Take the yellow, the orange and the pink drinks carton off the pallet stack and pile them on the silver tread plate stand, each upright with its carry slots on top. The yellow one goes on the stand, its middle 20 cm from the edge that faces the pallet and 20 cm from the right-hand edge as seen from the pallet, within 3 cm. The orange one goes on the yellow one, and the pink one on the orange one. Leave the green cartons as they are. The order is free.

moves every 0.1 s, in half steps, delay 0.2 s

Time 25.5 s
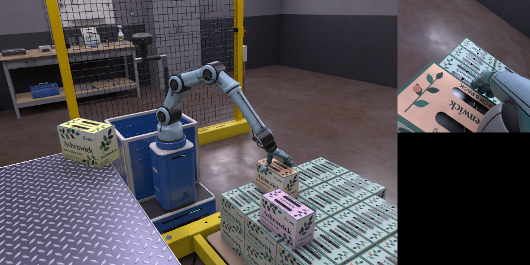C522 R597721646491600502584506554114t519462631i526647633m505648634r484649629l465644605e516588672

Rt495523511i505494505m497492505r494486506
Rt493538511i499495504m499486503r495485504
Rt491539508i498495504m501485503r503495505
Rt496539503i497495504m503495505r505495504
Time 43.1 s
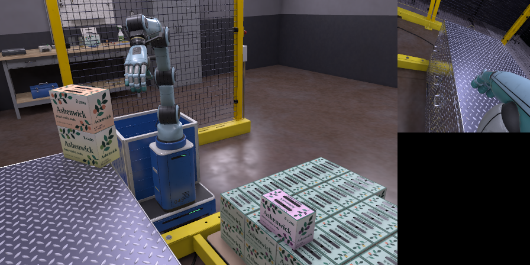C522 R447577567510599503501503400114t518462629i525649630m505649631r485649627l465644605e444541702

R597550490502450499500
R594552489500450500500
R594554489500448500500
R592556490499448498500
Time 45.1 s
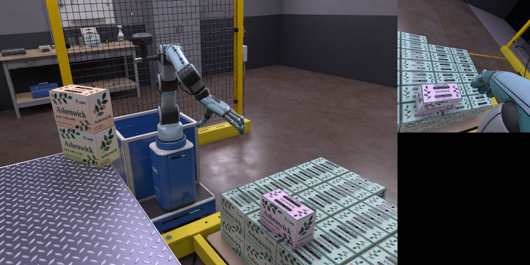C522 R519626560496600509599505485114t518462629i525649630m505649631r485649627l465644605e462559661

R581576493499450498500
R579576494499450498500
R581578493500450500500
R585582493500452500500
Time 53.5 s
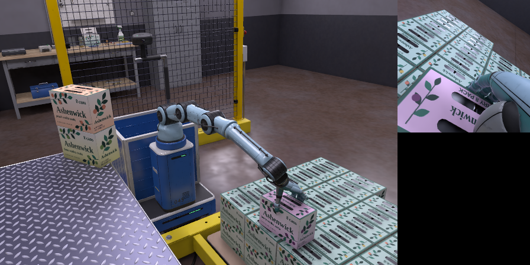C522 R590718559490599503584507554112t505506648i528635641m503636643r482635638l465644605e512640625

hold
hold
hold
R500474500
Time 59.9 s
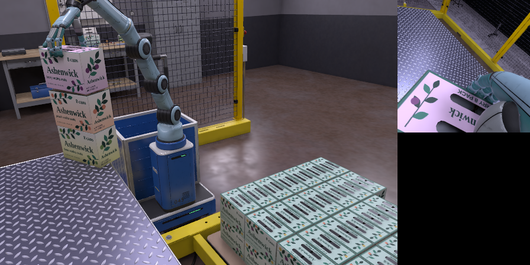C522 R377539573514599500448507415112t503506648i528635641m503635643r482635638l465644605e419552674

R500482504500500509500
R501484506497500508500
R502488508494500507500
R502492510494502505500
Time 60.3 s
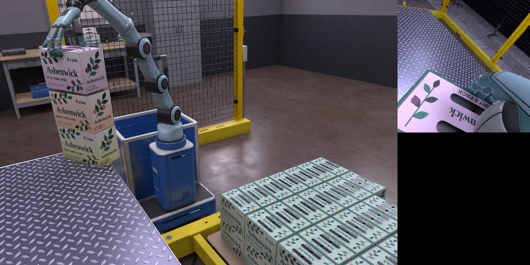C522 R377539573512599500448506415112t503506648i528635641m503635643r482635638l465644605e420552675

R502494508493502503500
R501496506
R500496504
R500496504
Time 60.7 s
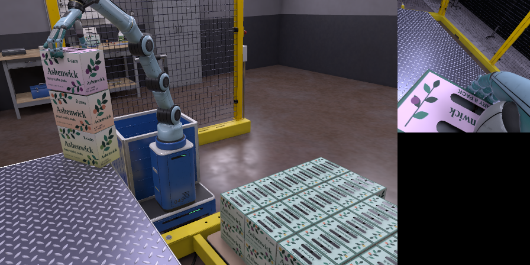C522 R377540574512599497447504415112t503506648i528634641m503635643r482635638l465644605e422549680

R502498504498500505500
R501504502
R501508502
R498514501
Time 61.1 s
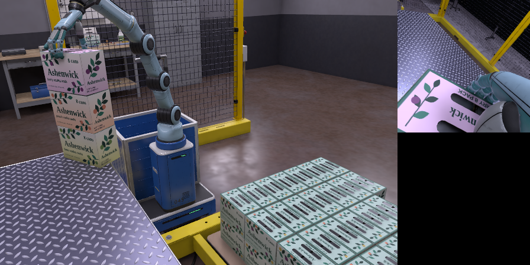C522 R377541574511599496447503415112t503506648i528635641m503635643r482635638l465644605e424548683

R499482503
R498480501t512538499
Rt516537499
Rt518537500
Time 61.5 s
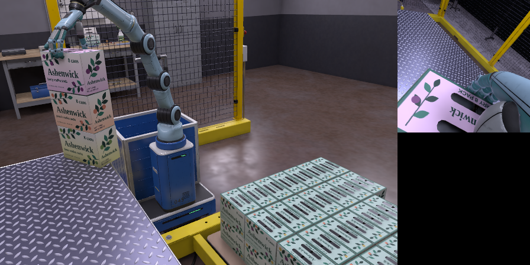C522 R377541574511599497447503415112t504506648i528635641m504635643r482635638l465644605e423548682

Rt516538499
hold
Rt504539498
R503502501497502499500t498534499i500490503m500492501r501491502
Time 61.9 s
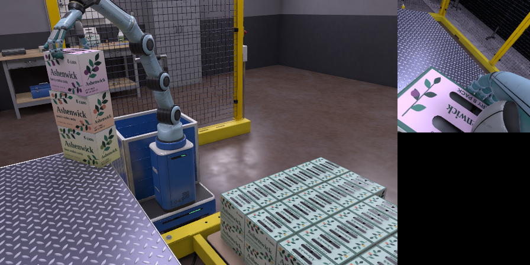C522 R377541574511599497448503415112t519504650i527635641m504633644r482631640l465644605e423548682

Rt498514501i500496502m500497501r500496501l500500499
Rt499499500i500499500m501500500r500501500
Rt500498499i500499500l500501499
Rt500498499i500500499m500500499r500500499
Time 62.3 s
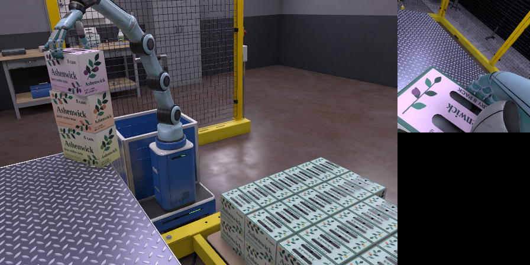C522 R377541574512599496447503415114t519504650i527637641m503635644r482632639l465642607e423548682

R499504498501500502500t500499499m500500499r500500499
Rt499498499i500501499m500502498r500501498l499503496
Rt502489497i500506495m500506495r501505496l499503496
Rt504473491i499511490m501507492r502509493l499502497
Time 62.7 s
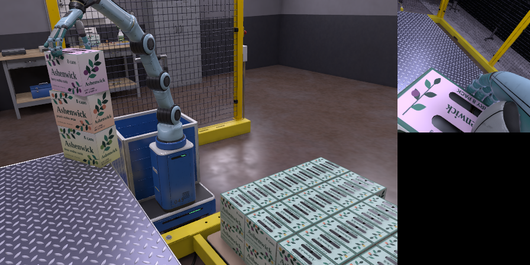C522 R377540574511599495447502415114t519502649i527638639m504636642r482634638l465645604e424548683

Rt501470488i498514488m501511490r503512491l499504495
Rt499475487i498509493m501509493r502512492
R497506499t494486490i499503498r501507496l499504495
R497508499t498492494i500498502l499504495
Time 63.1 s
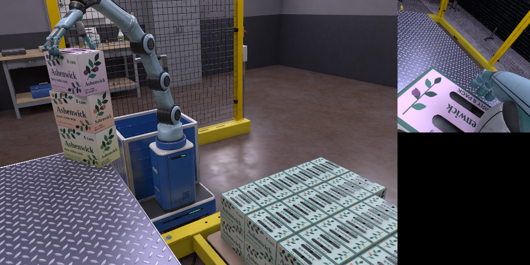C522 R377540574511599496447502415114t521475640i526650629m504646633r485644630l464645603e424548683

Ri500497503r500501500
R500506500t501498497
hold
hold
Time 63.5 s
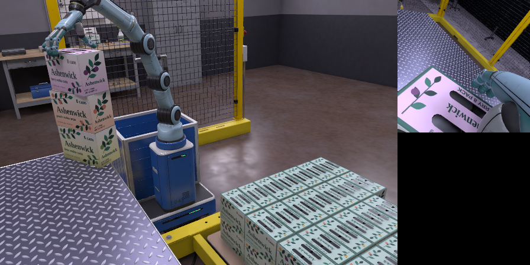C522 R377542574511599496447503415114t518464631i525649630m505649631r485650627l463650598e424548683

Rl500499501
Rl500499502
R501490502498500501500l501498502
R502476504496500502500l501498502
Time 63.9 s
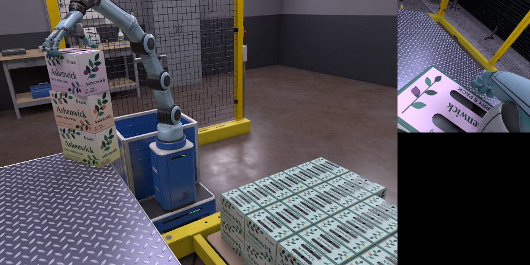C522 R377542574511599496447503415114t518463630i525649631m505649631r485650627l463649599e424547683

R508458518488502508500l501498502
R517446536479502512500l500500501
R531442565475504516500
R542450591475504516500
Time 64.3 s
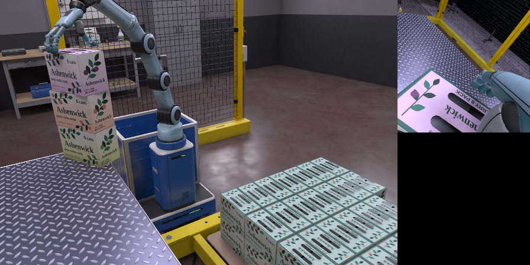C522 R377537576508599491446497416114t518462630i525649631m505650631r485650627l465644605e426546687

R551462609
R557470621490502507500
R557480626
R558484628498500501500
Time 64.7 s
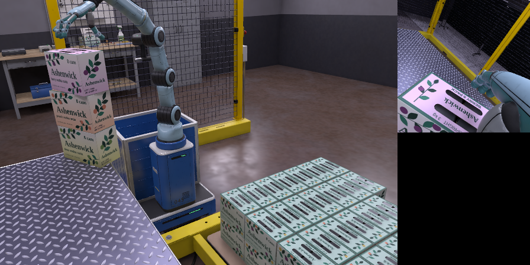C522 R384530591501598480446484418114t518462630i525649631m505650631r485650627l465645603e438540710

R555486622
R553490612
R543492592
R532494569
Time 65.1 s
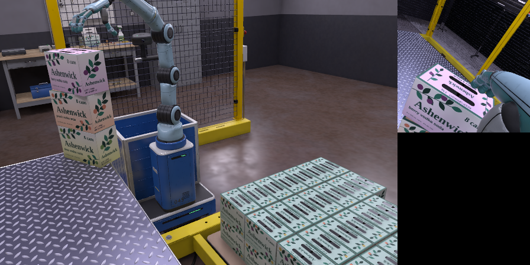C522 R392528608500598479446482418114t518462630i525649631m505650631r485650627l464645603e446539725

R520498542
hold
R504500509
hold
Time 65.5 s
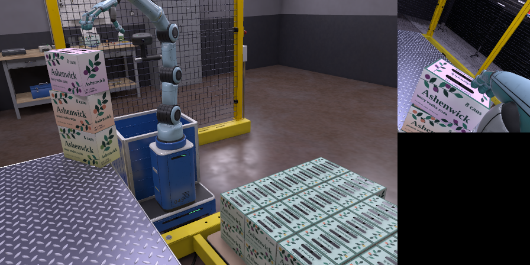C522 R398527619500598479446483418114t518462630i525649631m505650631r485650627l464645603e452539737

hold
hold
hold
hold
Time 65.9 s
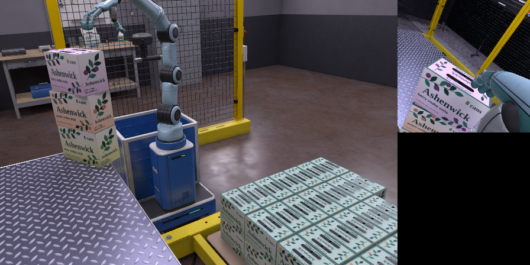C522 R398527620501598479446483418114t518462630i525649631m505650631r485650627l464645603e452539737

R500498500
R501494502
hold
hold
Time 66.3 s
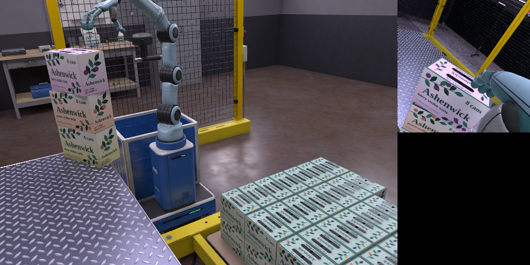C522 R398527620501598479446483418114t518462630i525649631m505650631r485650627l464645603e452539737

R500498500
hold
hold
Rt506503502i500501499
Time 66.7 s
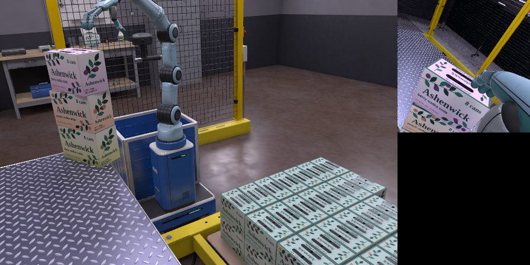C522 R398526620501598479446483418114t518462630i525649631m505650631r485650627l464645603e452539737

Rt539528511i502507496m500506501r500502500
Rt570565503i504515491m500517499r499504499l498500500
Rt573601482i506517488m500525495r496514495l494501499
Rt535617457m501522493r495519490l490501498
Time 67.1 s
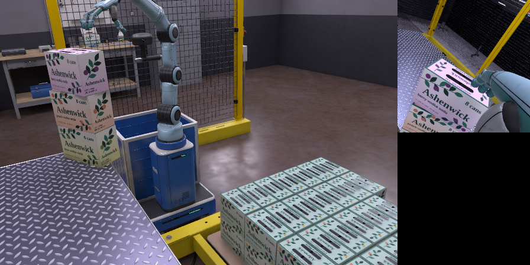C522 R398526620501598479446483418114t555487640i527656627m505657632r485652627l464645603e452539737

Rt485602453i503506495m501515492r495514493l490501498
Rt467563469i501503497
Rt475526489i500494506m500501499
Rt495497507i498453524m500475519r501488510l500498502
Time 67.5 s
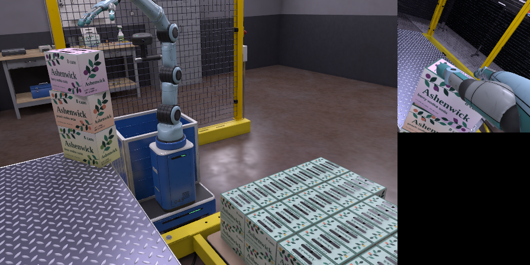C522 R398526620501598479446483418042t581616589i532669617m505682622r479670618l453646601e452539737

Rt496481520i495399508m500407524r504435525l503471520
Rt485468528i493391459m501372480r508384495l514420516
Rt471466524i495430437m501397436r508391446l520402475
Rt473475516i498479454m501455435r506441428l516430444
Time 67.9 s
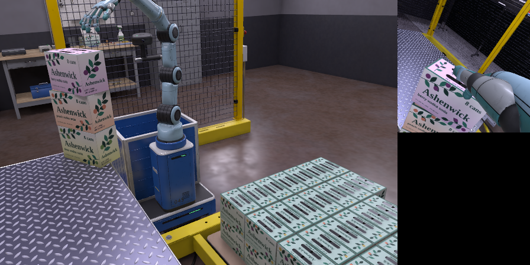C522 R398526620501598480446483418000t572609602i529593638m505622650r481631640l455631615e452539737

Rt483486506r502488453l509475449
Rt494495502i500501494m500500492l504499481
Rt499497500m500501494r500500496l501501494
R500508500t499498500
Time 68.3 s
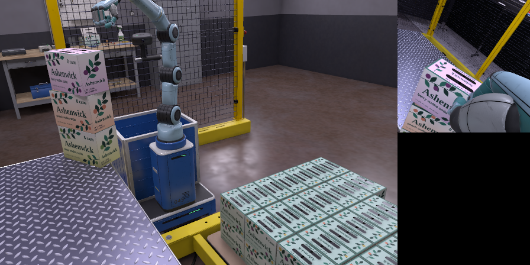C522 R398526620501598479446483418000t542579622i525549580m506547581r488545572l474544568e452539737

R501524497t499499499
R501554493
R503588488501500502500
R503616483
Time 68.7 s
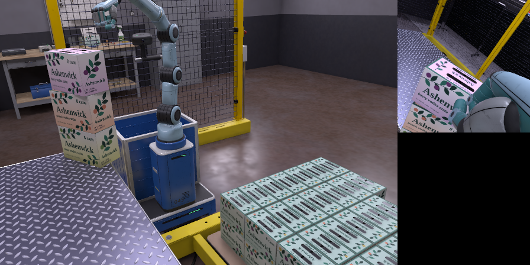C522 R398528620501598479446483418000t541578622i525550576m506548576r488545570l474544565e452539737

R505634482502498504500
R502642481500498504500
R502646481501498506500
R502648481501498506500
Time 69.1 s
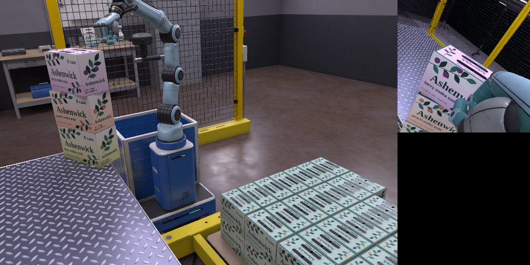C522 R398549617499598480447483417000t541578621i525550576m506548576r488545570l474544565e456542745

R504648480502498508500
R504646480
R502646481503498507500
R502646481503498507500
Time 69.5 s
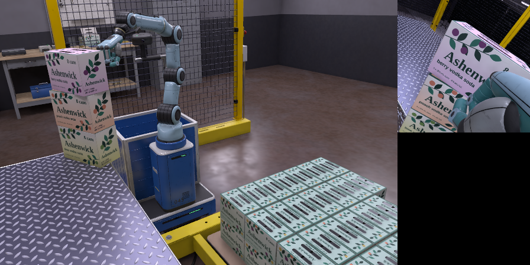C522 R399573613496598481448482417000t541578621i525550576m506548576r488545570l474544565e457544749

R500646482
R500648480501498506500
R497646479501498506500
R497648479
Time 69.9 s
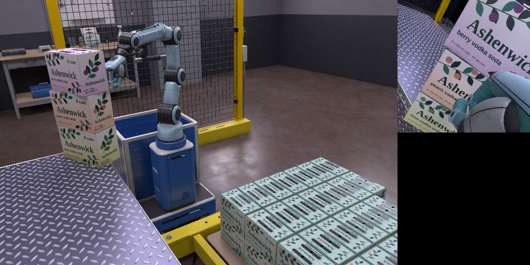C522 R398596610493598483449481416000t541578621i525550576m506548576r488545570l474544565e456545749

R496646478500500504500
R493646477
R490646474
R486644469
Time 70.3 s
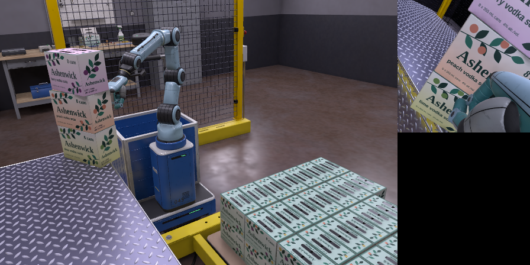C522 R398617607491598483450481415000t541578621i525550576m506548576r488545570l474544565e454545745

R483642464
R476628458
R472610454
R468582451
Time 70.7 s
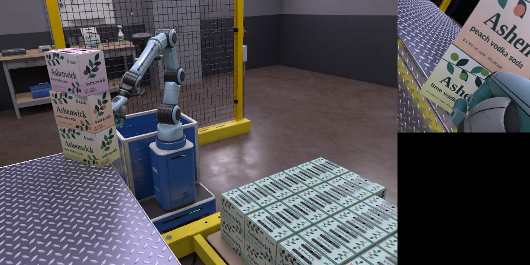C522 R395642601490598483450481415000t541578621i525550576m506548576r488545570l474544565e448548731

R469554453
R472528460
R477510471
R484502479
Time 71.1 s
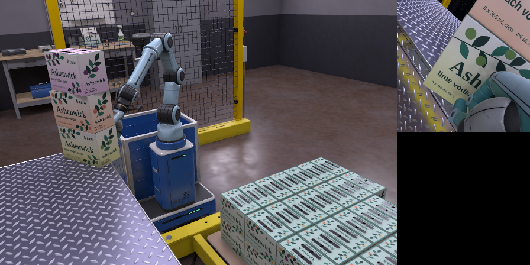C522 R391653594490598483450481415000t541578621i525550576m506548576r488545570l474544565e444551722

R488498484
R489498485
R490498487
R490500487
